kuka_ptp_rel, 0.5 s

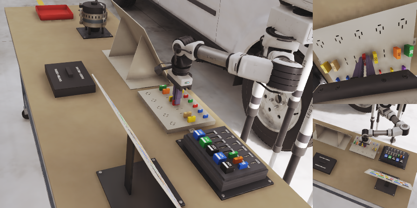R joints -54 103 88 125 77 84 -70, 626 -65 22, -1 0 -100, 0 -100 0, 8. Torso joints 588. Base. Camera 1222 896 687, -40 -75 -52, -90 42 9

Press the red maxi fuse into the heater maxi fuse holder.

PTP_REL {A1 -2.04, A2 2.49, A3 -5.15, A4 -1.14, A5 -4.94, A6 3.04, A7 2.18}
GRIP(0.0)
